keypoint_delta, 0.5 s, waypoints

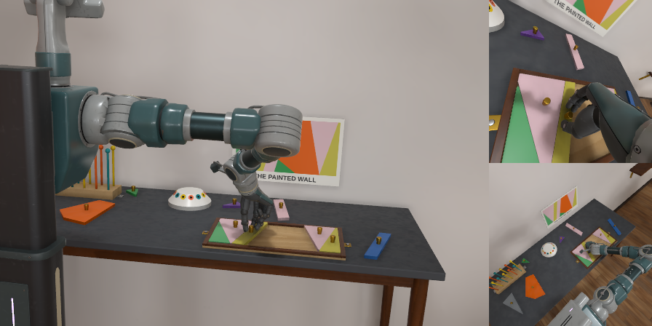R 40 534 1451, -7 100 -3, 61 7 79, 25, tips 15 26 125, 21 67 125, 4 66 125, -9 33 67, -20 34 61. Base. Camera 569, 1 23 97, 100 -4 0

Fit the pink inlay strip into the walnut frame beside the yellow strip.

R502478504502501504497501497t500500500i500500500m500500500r500499501l501500500 B500500500
